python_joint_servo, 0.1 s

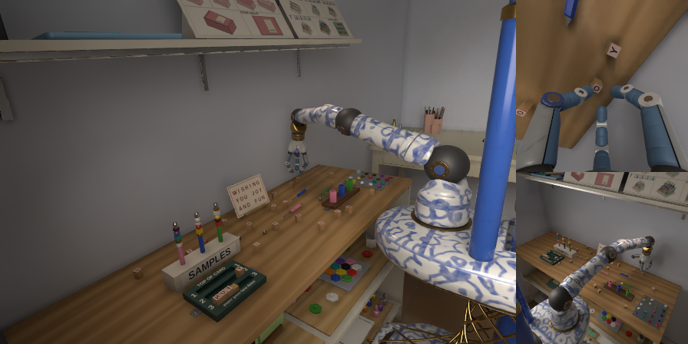R joints 6 68 -35 36 36 77 -28, 706 -182 67, 11 0 -99, 99 2 11, 30, tips 0 -23 147, 20 12 146, -21 11 146. Torso joints 475. Base. Camera -112 971 546, 64 -70 -32, -75 -65 -9
arm.servo_j([0.113, 1.190, -0.613, 0.622, 0.623, 1.336, -0.489])
arm.gripper.move(0.030)
arm.move_thumb(0.000, -0.023, 0.147)
arm.move_index(0.020, 0.012, 0.146)
arm.move_middle(-0.021, 0.011, 0.146)
torso.move(0.475)
base.move(0.000, 0.000, 0.000)

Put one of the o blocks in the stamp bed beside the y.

arm.servo_j([0.108, 1.181, -0.612, 0.640, 0.623, 1.322, -0.498])
arm.gripper.move(0.031)
arm.move_thumb(0.000, -0.023, 0.146)
arm.move_index(0.020, 0.011, 0.147)
arm.move_middle(-0.020, 0.011, 0.146)
